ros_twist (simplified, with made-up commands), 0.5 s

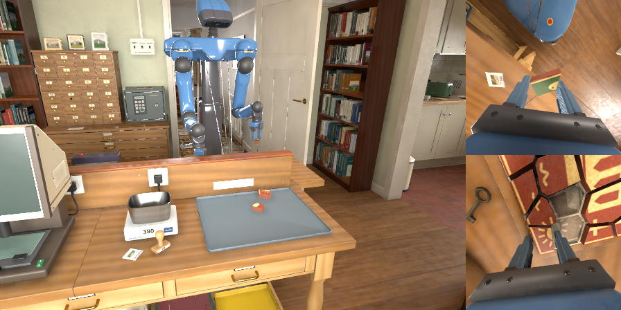R 577 -188 38, 0 0 -100, -99 10 0, 45. L 269 249 95, 1 0 -100, -53 85 0, 54. Base. Camera 2040 -355 642, -91 23 -34, 24 97 0

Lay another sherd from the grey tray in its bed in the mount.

right_twist: {linear: {x: -0.004, y: -0.001, z: 0.025}, angular: {x: 0.00, y: 0.00, z: 0.00}}
right_gripper: {position: 0.043}
left_twist: {linear: {x: 0.008, y: -0.028, z: 0.000}, angular: {x: 0.00, y: 0.00, z: -0.02}}
left_gripper: {position: 0.044}
cmd_vel: {linear: {x: 0.000, y: 0.000}, angular: {z: 0.000}}
